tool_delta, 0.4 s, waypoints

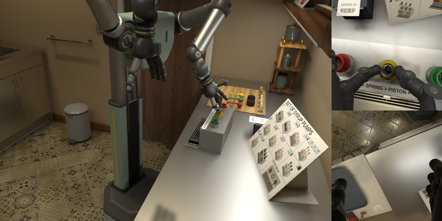R -57 306 826, 0 100 0, 58 0 82, 126, tips 0 -75 145, 23 74 147, 0 74 147, -23 74 147. L 296 587 1234, 51 86 -5, -32 13 -94, 18, tips 0 19 144, 23 -85 143, 0 -17 146, -23 -85 142. Base. Camera 1626, 2 44 90, 100 -3 0

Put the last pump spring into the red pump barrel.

R500500500500500500500 L500500500500500500509t500504500i500493495m500495500r500491494 B500500500
